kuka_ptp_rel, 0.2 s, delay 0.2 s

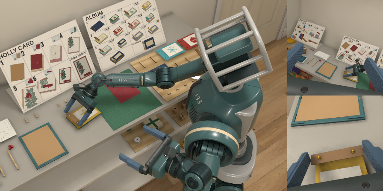R joints 48 3 -26 49 -122 57 -52, 667 -18 863, 41 66 -63, 85 -52 0, 94. L joints 8 60 78 138 -76 87 18, 272 359 1327, 93 -35 -7, -35 -94 1, 110. Torso joints 413. Base. Camera 100 991 2287, 15 -64 -75, -97 -24 1

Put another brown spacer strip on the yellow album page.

R: PTP_REL {A1 -0.04, A2 -0.27, A3 0.02, A4 -1.31, A5 0.47, A6 -0.76, A7 -1.18}
R: GRIP(83.9)
